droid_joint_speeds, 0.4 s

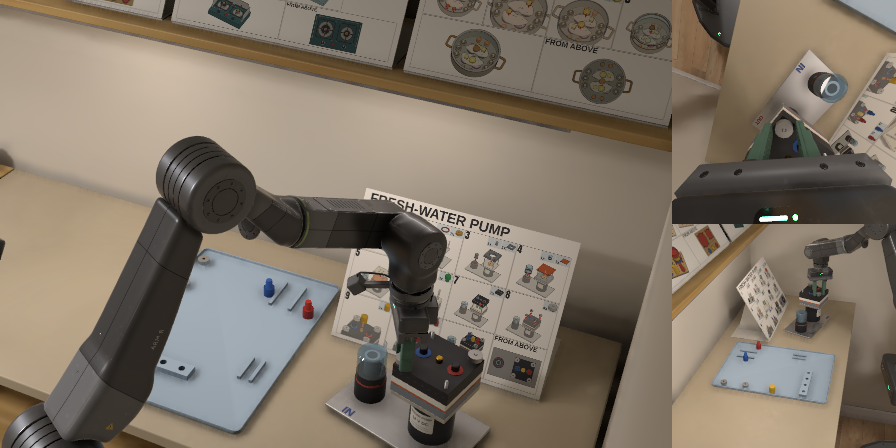R joints 41 41 70 0 69 -148, 446 -418 187, -1 0 -100, 95 30 0, 33. Torso joints 533. Base. Camera -711 -540 1219, 81 17 -56, 23 -97 4

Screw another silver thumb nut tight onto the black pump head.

[0.01, -0.01, 0.00, 0.02, 0.00, -0.18, 1.00, 0.000, 0.000, 0.000, 0.000]
